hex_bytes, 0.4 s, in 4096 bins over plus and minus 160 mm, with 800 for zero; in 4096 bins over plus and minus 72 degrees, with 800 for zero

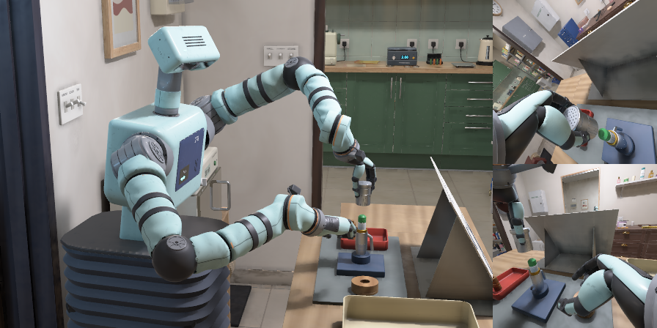R 217 584 1617, 18 64 75, 98 -5 -19, 25, tips 13 13 104, 12 65 105, 5 37 62. L 291 517 1754, 1 100 2, -72 2 -69, 27, tips 12 -20 104, 18 -60 105, 3 -59 105. Camera 729, 0 24 97, 100 1 0

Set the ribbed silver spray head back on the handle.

7D07DB7D4800800800AF280080080080080080080080080084887A89B7FE8027E7D6A800800800800800800800800800
